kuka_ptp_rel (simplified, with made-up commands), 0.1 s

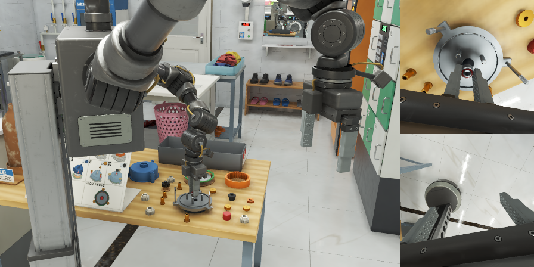R joints -18 131 19 112 -69 33 132, 416 -478 505, 0 0 -100, 0 -100 0, 110. L joints 65 36 -110 110 -62 -31 -4, 362 243 67, 0 0 -100, 27 -96 0, 20. Torso joints 894. Base. Camera 30 -1045 765, 25 91 -33, 96 -26 1

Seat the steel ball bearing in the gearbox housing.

R: PTP_REL {A1 -0.07, A2 0.04, A3 0.02, A4 -0.07, A5 0.03, A6 0.01, A7 -0.02}
L: PTP_REL {A1 -0.08, A2 -0.03, A3 0.03, A4 -0.29, A5 0.15, A6 0.08, A7 -0.28}
L: GRIP(0.3)
